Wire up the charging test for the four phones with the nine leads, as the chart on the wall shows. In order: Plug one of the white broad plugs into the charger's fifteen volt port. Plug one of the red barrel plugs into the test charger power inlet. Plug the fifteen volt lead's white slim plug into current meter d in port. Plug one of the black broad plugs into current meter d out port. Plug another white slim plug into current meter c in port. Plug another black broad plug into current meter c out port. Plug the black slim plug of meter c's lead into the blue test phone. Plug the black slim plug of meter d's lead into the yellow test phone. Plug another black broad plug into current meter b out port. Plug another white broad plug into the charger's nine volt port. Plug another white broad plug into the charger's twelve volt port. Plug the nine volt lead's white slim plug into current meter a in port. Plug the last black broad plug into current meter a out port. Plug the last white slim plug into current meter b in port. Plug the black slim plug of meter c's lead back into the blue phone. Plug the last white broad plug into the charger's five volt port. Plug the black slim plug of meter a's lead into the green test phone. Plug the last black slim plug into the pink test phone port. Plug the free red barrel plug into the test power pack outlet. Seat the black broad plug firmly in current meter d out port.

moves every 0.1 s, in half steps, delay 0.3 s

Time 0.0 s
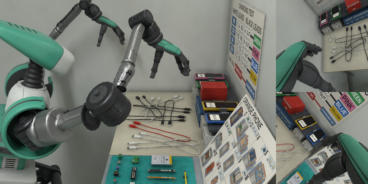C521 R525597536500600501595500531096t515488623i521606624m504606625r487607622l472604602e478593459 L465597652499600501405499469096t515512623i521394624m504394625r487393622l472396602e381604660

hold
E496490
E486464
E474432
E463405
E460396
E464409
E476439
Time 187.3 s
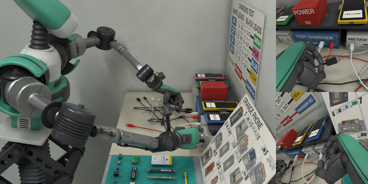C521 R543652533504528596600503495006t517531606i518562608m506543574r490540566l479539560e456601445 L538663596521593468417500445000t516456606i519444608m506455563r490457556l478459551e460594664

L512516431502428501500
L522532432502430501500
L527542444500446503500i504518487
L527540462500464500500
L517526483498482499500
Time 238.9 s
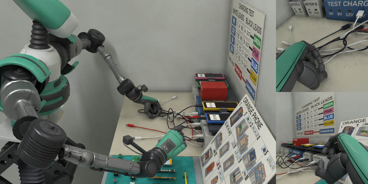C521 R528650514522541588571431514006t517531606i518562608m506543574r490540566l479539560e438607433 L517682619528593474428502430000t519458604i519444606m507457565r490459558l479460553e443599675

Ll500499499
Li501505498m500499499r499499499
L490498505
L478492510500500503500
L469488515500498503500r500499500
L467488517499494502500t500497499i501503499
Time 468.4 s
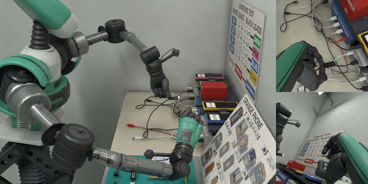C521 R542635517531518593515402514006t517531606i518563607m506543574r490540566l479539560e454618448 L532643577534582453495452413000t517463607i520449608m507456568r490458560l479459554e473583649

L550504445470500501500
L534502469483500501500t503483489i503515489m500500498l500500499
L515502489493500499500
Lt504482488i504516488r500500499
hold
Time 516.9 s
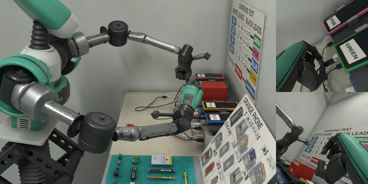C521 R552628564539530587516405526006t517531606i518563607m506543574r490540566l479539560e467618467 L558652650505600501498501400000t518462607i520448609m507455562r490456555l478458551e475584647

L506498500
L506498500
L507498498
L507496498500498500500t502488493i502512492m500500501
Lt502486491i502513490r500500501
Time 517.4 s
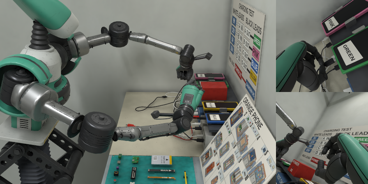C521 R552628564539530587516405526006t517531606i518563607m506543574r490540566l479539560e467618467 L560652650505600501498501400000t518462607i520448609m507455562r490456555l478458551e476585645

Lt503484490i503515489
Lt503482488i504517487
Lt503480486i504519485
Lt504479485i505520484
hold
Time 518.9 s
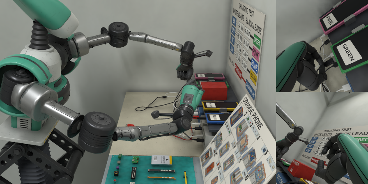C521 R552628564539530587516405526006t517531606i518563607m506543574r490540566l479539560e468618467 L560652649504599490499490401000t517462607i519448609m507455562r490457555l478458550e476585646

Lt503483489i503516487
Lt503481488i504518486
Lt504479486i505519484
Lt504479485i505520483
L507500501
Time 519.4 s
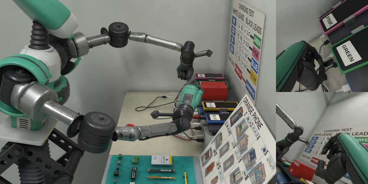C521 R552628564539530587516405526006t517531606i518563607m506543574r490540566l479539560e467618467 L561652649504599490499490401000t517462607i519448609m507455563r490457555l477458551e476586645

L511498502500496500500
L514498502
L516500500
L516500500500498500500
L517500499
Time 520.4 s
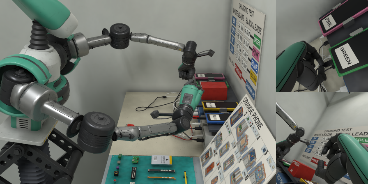C521 R552628564539530587516405526006t517531606i518563607m506543574r490540566l479539560e467618467 L562652650504599490502490401000t515461607i519448609m507455563r490457555l477458551e478587642

L494500500
hold
hold
hold
L499498502500500500500
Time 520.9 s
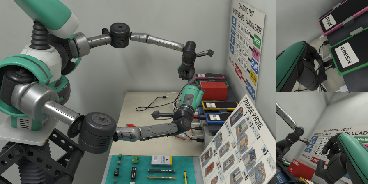C521 R553628563539530587516405526006t517531606i518563607m506543574r490540566l479539560e468618467 L562652649504599490501490401000t516462607i519448609m507455563r490457555l477458551e477586644

hold
hold
hold
L500498500500500500500
hold
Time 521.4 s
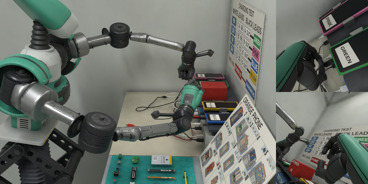C521 R552628564538530587516405526006t517531606i518563607m506543574r490540566l479539560e467618467 L562652649504599490501490401000t516462607i519448609m507455563r490457555l477458551e477586644

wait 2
L499500502
Lt504481487i504517486m500501501r500501501l501501501
Lt503492494i502506493m499499503r500501502l502503503
Lt502503500i500494498m499501509r500504506l501503507
Lt501507500i498490499m500502509r500502509l501502507
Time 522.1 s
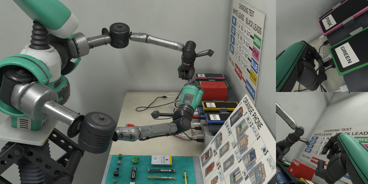C521 R552628564538530587516405526006t517531606i518563607m506543574r490540566l479539560e467618467 L562652649504599490501490401000t516462607i519448609m507455563r490457555l477458551e477586644

Lt501508500i498489500m500501508
Li498493501m500500502r500500504
Lt500502500i500498500m500500502r500500502l500500501
Li500501500l500500501
hold
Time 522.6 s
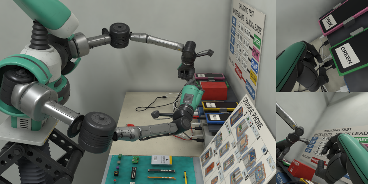C521 R552628564538530587516405526006t517531606i518563607m506543574r490540566l479539560e467618467 L562652649504599490501490401006t518468606i518437608m506456573r490460565l479461558e477586644

hold
L483484501
L459460505502500501500
L432454524501486496500
L409468548502468486500
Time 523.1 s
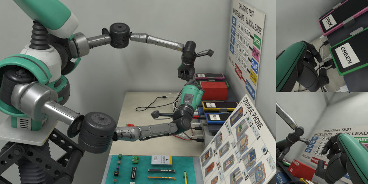C521 R552628564538530587516405526006t517531606i518563607m506543574r490540566l479539560e467618467 L562652649504599490501490401007t518469607i518437608m506457574r490460566l478461560e477586644

L401484570505452475500
L404494584509440471500
L417518582512438474500
L430552572511444478500
L449584554510458485500
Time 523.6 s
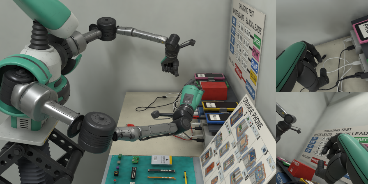C521 R552628564538530587516405526006t517531606i518563607m506543574r490540566l479539560e467618467 L542643661520598496525491404007t518469607i518437608m506457574r490460566l478461560e461582662

L467606535508474491500
L480602520505486494500
L488580511503490497500
L495546506501494498500
L496518502
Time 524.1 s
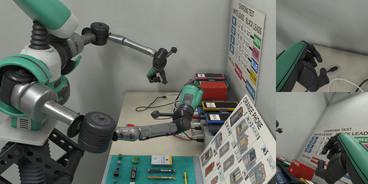C521 R552628564538530587516405526006t517531606i518563607m506543574r490540566l479539560e467618467 L528662676533593515558492419007t518469607i518437608m506457574r490460566l478461560e450589671

L497502500
hold
hold
L501506498
L501520498501502498500
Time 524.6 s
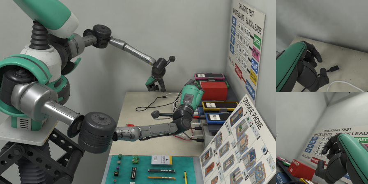C521 R552628564539530587516405526006t517531606i518563607m506543574r490540566l479539560e467618467 L527671677534593517561492421007t518469607i518437608m506457574r490460566l478461560e452592670

L501528498501504498500
L501526498
L501516498498502499500
hold
hold
L500500500
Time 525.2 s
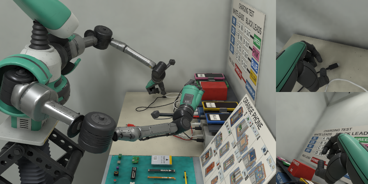C521 R552628564539530587516405526006t517531606i518563607m506543574r490540566l479539560e467618467 L527676677535592517560492420007t518469607i518437608m506457574r490460566l478461560e453594669

L506510505
L511520509502500501500
L508522506
L500520503
L500514500
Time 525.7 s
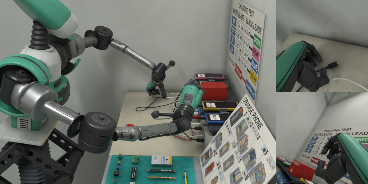C521 R552628564539530587516405526006t517531606i518563607m506543574r490540566l479539560e467618467 L528677677535592516559491420007t518469607i518437608m506457574r490460566l478461560e454594669

L500510500
hold
hold
hold
Lt500495500i500504501
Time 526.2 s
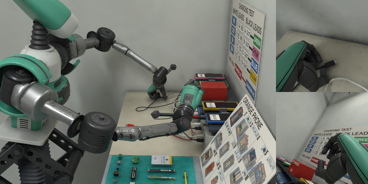C521 R552628564539530587516405526006t517531606i518563607m506543574r490540566l479539560e467618467 L529682678535592516559492420006t518469607i518438607m506457574r490460566l478461560e456596667

hold
Li500504501
Li500504501
Lt500499500i501505501
Lt500499500
Lt500498500i501505500
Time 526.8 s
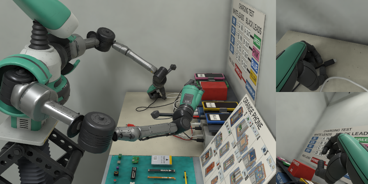C521 R552628564539530587516405526006t517531606i518563607m506543574r490540566l479539560e467618467 L529682678535592517559492420001t518465607i518441608m506457574r490460566l478461560e456596667

Lt500498498i500503498
Lt501490494i502510494m500500497r500500498l501500498
Lt502482488i503517488r500500497
Lt503482489m500500497l501499497
Lt502487493i503512493m500500497r500500497
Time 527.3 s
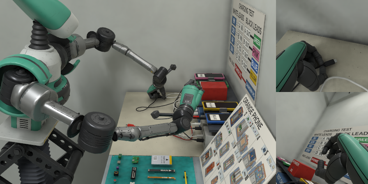C521 R552628564539530587516405526006t517531606i518563607m506543574r490540566l479539560e467618467 L529682678535592516559492420000t518464607i519447608m506457574r490460566l478461560e456596667

Lt501492496i501508496m500500497r500500497l501500497
Lm500500497l500500498
Lt501491496m500500497r500500497l500500498
Lm500500497l500500498
hold
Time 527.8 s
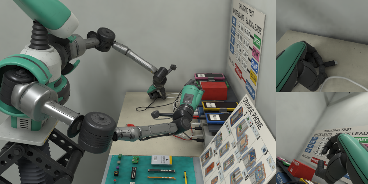C521 R552628564539530587516405526006t517531606i518563607m506543574r490540566l479539560e467618467 L529682678535592516559492420000t518462605i520448607m507457569r490460562l479460556e456596667

Lm500500498r500500498l500500498
Lt501494497i496505497m500500501r500499500l500499500
Lt501501499i495496499m500500505r500500502l500500503
Lt501506501i495490500m500500508r500500506
Lt502507502i498490500l501502504
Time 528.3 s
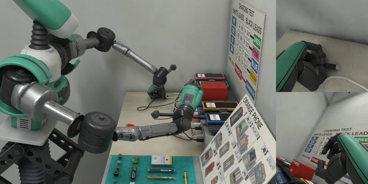C521 R552628564539530587516405526006t517531606i518563607m506543574r490540566l479539560e467618467 L529682678535592516559492420000t517462606i524449607m507457566r490460559l479460553e456596667

Lt501506502i498491501m500500504r500500504
Lt500503500i498493501l501501502
Lt500500499i498494501r500500502
Li499495502l500500501
L499502502
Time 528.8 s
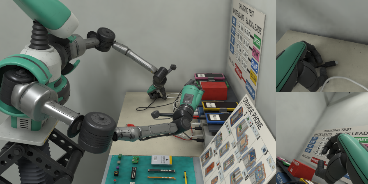C521 R552628564539530587516405526006t517531606i518563607m506543574r490540566l479539560e467618467 L529682678535592516559492420005t518468607i519440607m507457573r490460564l479462557e456596667

Li499497502l500499501
L499500502i499498502
L499496502
Li499499502
L500498500
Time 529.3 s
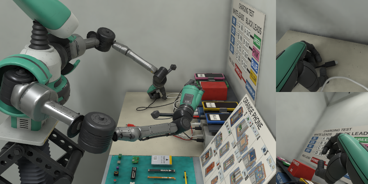C521 R552628563539530587516405526006t517531606i518563607m506543574r490540566l479539560e467618467 L529682678535592516559492420006t518468606i518436607m507457574r490460566l479462559e456596667

Li500501500
Li500502500
Li500502499
hold
Lt500499500i501504499
Lt500496500i501506499
hold
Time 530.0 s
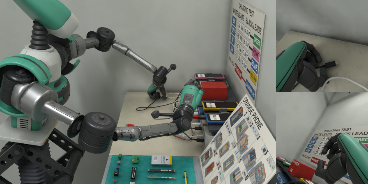C521 R552628564538530587516405526006t517531606i518563607m506543574r490540566l479539560e467618467 L529682678535592516559492420006t518468606i518436609m507457574r490460566l479461559e456596667

Li501505500
Li500505500
Lt499499500i500505500
Lt499498500i500505500
Lt500497500i501505499
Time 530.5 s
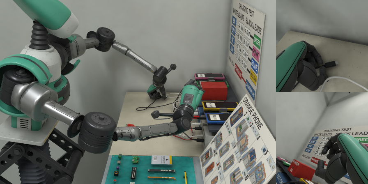C521 R552628564539530587516405526006t517531606i518563607m506543574r490540566l479539560e467618467 L529682678535592516559492420000t518464606i519443608m507457574r490460566l479461559e456596667

Lt500497500i500505499
Lt501499499i501503499
Lt501490494i502509493m500500498r500499498l500500498
Lt503483489i504515488m500500497r500500497
Lt503480486i504518485m500500497l501500497
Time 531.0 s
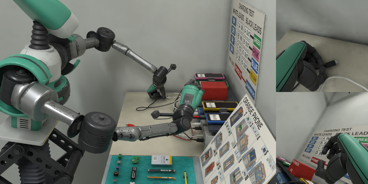C521 R552628564539530587516405526006t517531606i518563607m506543574r490540566l479539560e467618467 L529681678535592516559492420000t517463607i519448608m507457574r490460566l479461559e456596667

Lt503479486i504519485m500500497r500500497
Lt503482489i504516488m500500497r500500497l501499498
L500496500t502487492i503513491m500500497r500500497l500500498
L499472504500502500500t501489494i502510493m500500497r500500497l500500498
L502444510500504500500m500500497r500500497l500500498
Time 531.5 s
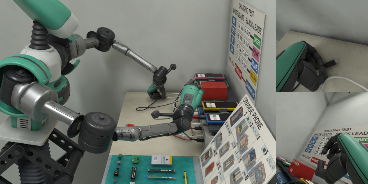C521 R552628564539530587516405526006t517531606i518563607m506543574r490540566l479539560e467618467 L529682678535592516559492420000t518463607i519448608m507457570r490460563l479461556e456596667

L515416513500514503500m500500497l500499498
L532402514502526507500i502511492m500500497r500499497l500499498
L552402513502540507500t501487493i502512492l500499498
L566410509500550503500t502485491i503514490m500499498
L575426504498556499500r499499499l500499499
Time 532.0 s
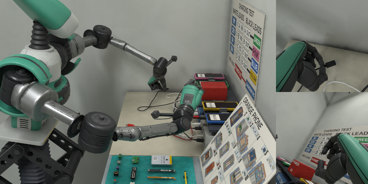C521 R552628564538530587516405526006t517531606i518563607m506543574r490540566l479539560e467618467 L531668680535593514553493416000t518463607i520448608m507457565r491460559l479460553e452593670

L579444499495558496500t502483490i503516488m500499499
L574464497497548495500t503481488i504517486r499498499
L561480497498532496500t503480487i505519485e520488486
L535492496500516497500t503479486i504520484m500499500
L513496498500506497500i505520484
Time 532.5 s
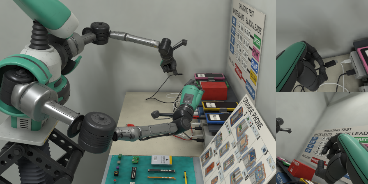C521 R552628564539530587516405526006t517531606i518563607m506543574r490540566l479539560e467618467 L550648681536593496509492401000t517463607i519448609m507456563r490458556l478459551e451588670

Lt503480487i505519485
Lt502484490i503516488m500500499r500499499l500499499
Lt502488493i503512492
Lt501489494i502511493
hold
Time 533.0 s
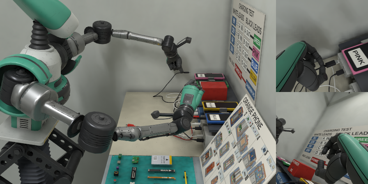C521 R552628564539530587516405526006t517531606i518563607m506543574r490540566l479539560e467618467 L556647680537593491498491400000t517463607i519448609m507455563r490457556l478458551e454587668

L500502500i502511492l500501501
hold
hold
hold
L504508498507498504500
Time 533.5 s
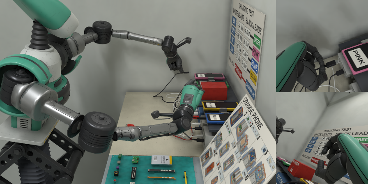C521 R552628564538530587516405526006t517531606i518563607m506543574r490540566l479539560e467618467 L556647680537592491498491400000t517463607i520449609m507455562r490457555l478458550e454587668

L511516496516498506500
L515520495516496506500
L514516496515496505500
L511512496511498502500
L511506496507500501500
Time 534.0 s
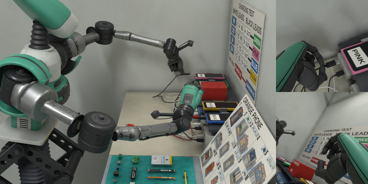C521 R552628564539530587516405526006t517531606i518563607m506543574r490540566l479539560e467618467 L558650680534594498499498400000t517463607i520449609m507455562r490457555l478458551e457587666

L507502498504500501500
hold
hold
hold
hold
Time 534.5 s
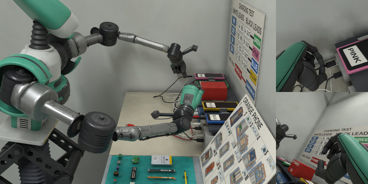C521 R552628564539530587516405526006t517531606i518563607m506543574r490540566l479539560e467618467 L561652680532594506501506400000t517462607i520449609m507455562r490457555l478458551e463588662

L500498500
hold
L500498500
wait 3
L502500501
L504500501
L506500500
L507498498
L506498500
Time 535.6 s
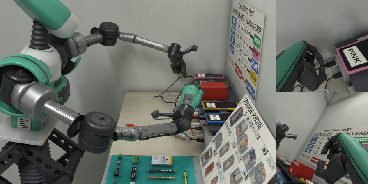C521 R552628564539530587516405526006t517531606i518563607m506543574r490540566l479539560e467618467 L561652680533594506501506400000t517463607i520448609m507455562r490457555l478458551e463588662

L506498500
L506498500500498500500
L507498498
L507498498t503487492i502513490m500500501r500500501l501500500
L507500498t503485491i502515489
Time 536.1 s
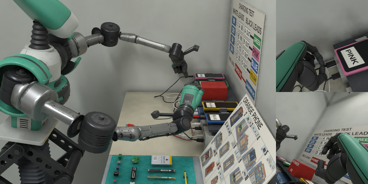C521 R552628564538530587516405526006t517531606i518563607m506543574r490540566l479539560e467618467 L562652680532594506501506400000t517463607i520448609m507455562r490457555l478458551e464588660

Lt504483490i503516487
Lt505481488i504518485
Lt505479486i504520483
Li505520482
L500500500
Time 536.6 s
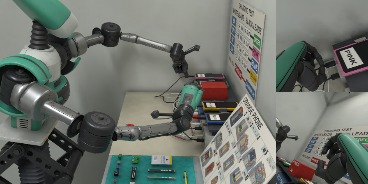C521 R552628564539530587516405526006t517531606i518563607m506543574r490540566l479539560e467618467 L563652680532594506502506400000t515463607i519448609m507455563r490457556l478458551e465588659

L494500500
L494502500503498500500
L497500500506498500500
L501500498507500501500
L503500500506500500500
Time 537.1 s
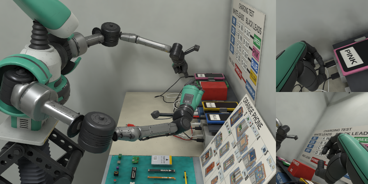C521 R552628564539530587516405526006t517531606i518563607m506543574r490540566l479539560e467618467 L562652680533594506502506400000t516463607i519448609m507455563r490457556l478458551e465588660

L506500500
L507498501497500500500
hold
hold
hold
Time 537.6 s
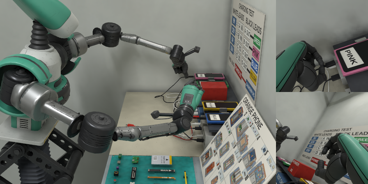C521 R552628564538530587516405526006t517531606i518563607m506543574r490540566l479539560e467618467 L563652680533594510502510401000t515463607i519448609m507455563r490457556l478458551e465588659

L500500497501500498500
L494498498506500500500
L491498498513500500500
L490498497517500499500
L493498496513500498500
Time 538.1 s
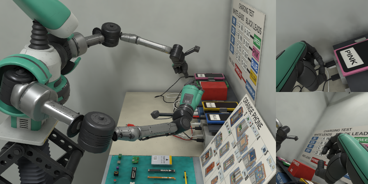C521 R552628564539530587516405526006t517531606i518563607m506543574r490540566l479539560e467618467 L563652680533594510502510400000t516463607i519448609m507455563r490457556l478458551e465588659

hold
hold
hold
L502500501500508500500
L503498503502514501500
L503498503
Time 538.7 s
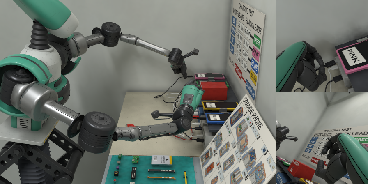C521 R552628564539530587516405526006t517531606i518563607m506543574r490540566l479539560e467618467 L561652680534592519502519402000t516463607i519448609m507455563r490457556l478458551e465588660

L506498500
L506500500
L506500500
L506500500
L508498499
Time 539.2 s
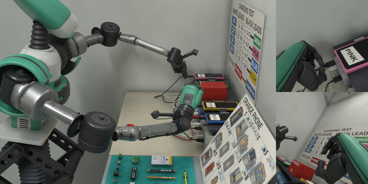C521 R552628564539530587516405526006t517531606i518563607m506543574r490540566l479539560e467618467 L562652680534592517496520402000t516463607i519448609m507455563r490457556l478458551e464588661

L508498499
L510498498
L510500498
hold
hold
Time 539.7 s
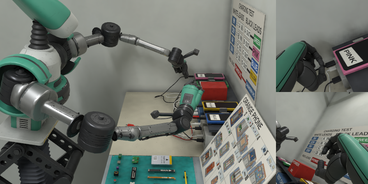C521 R552628564538530587516405526006t517531606i518563607m506543574r490540566l479539560e467618467 L563652680534593517496520402000t515463607i519448609m507455563r490457556l478458551e465588660

hold
L507498498507502498500
L505498497511502499500
L507500498494500500500
L508500499479500500500
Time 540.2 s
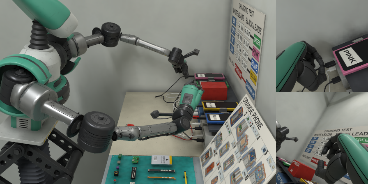C521 R552628564539530587516405526006t517531606i518563607m506543574r490540566l479539560e467618467 L563652680534593517496520402000t515463607i519448609m507455563r490457556l478458551e465588659

L511498499492500501500
L514498496511500499500
L515500495
L518500494500500500500
L518500497
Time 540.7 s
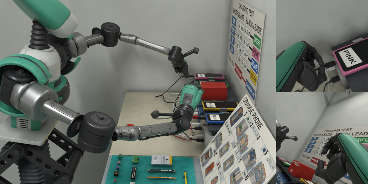C521 R552628564539530587516405526006t517531606i518563607m506543574r490540566l479539560e467618467 L563652680534593514496516401000t515463607i519448609m507455563r490457556l478458551e465588660

L515500497497500500500t506478485i505520483
L513500498
L510500498
L503500500
L496500499
